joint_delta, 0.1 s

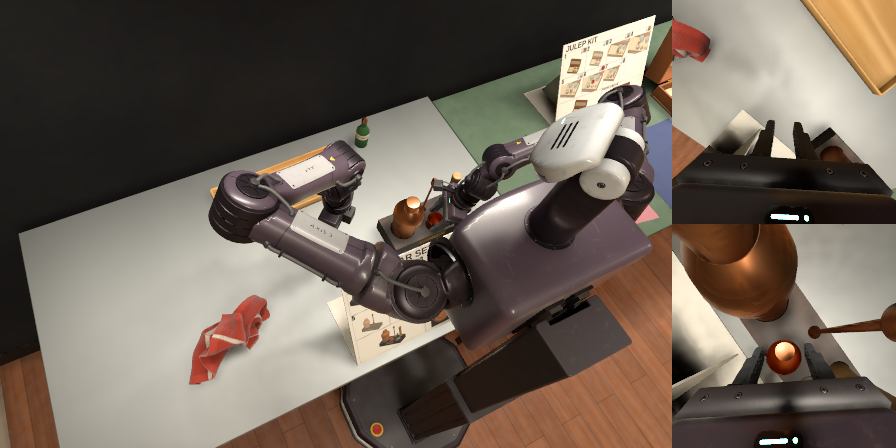R joints 79 53 -123 121 -33 -25 82, 347 -120 82, 17 30 -94, 87 -49 0, 58. L joints 115 45 -131 123 -62 2 -157, 385 198 201, 0 0 -100, 65 -76 0, 26. Torso joints 901. Base. Camera -97 488 1260, 41 -25 -88, -42 -90 6

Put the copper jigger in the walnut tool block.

R498500499500502499499503 B500500500
